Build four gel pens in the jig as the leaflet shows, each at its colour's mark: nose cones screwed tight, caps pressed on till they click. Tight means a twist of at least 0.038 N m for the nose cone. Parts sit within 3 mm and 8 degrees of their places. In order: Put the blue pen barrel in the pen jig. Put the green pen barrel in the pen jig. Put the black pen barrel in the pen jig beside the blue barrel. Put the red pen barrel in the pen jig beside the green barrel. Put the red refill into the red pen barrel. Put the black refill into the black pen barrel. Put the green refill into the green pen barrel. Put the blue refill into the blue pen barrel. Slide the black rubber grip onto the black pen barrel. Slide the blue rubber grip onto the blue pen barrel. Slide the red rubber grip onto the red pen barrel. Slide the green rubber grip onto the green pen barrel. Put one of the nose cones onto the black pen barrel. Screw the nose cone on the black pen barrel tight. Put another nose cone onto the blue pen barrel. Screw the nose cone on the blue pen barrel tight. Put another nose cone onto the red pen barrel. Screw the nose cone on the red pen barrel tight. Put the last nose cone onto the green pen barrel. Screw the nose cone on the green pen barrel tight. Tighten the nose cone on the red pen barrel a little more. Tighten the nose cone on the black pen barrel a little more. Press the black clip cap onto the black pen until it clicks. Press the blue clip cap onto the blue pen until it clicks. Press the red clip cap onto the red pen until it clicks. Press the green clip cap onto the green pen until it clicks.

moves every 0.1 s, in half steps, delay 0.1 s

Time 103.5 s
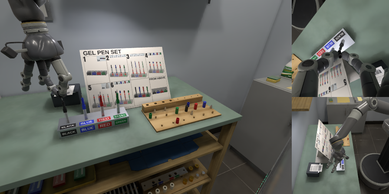C527 R427553363513599494409514538005t500484676i530625657m500511679r470625657e503449331

R500512500
R497512501
R497510501
R500508500
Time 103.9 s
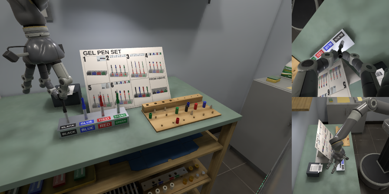C527 R426555363512599494409514538007t500483676i530625657m500513680r470625657e502450331

R502506501
R502504501
R500502500
R503502499
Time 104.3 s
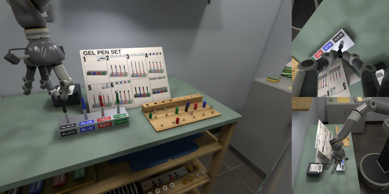C527 R426557364512599494409513538007t500483676i530625657m500513680r470625657e502451332

R504502497
Rt500501499m500495497
Rm500494496
R500500500t500502499m500492496
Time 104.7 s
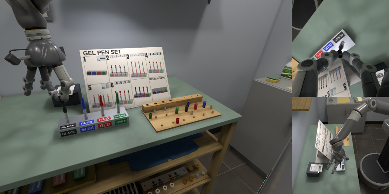C527 R427557363512599494409513538009t500482676i530625657m500514679r470625657e502451332

Rt500505498m500490495
Rt500507497m500488495
Rt500509497m500486495
hold
